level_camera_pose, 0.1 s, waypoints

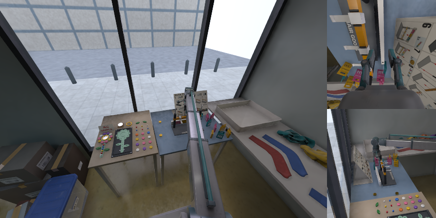R 231 691 899, 0 100 0, -23 0 97, 36. Base. Camera 823, 0 60 80, 100 0 0
R558673475500600500477500597036 B500500500

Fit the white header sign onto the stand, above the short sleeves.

R558686475500600500478500597036
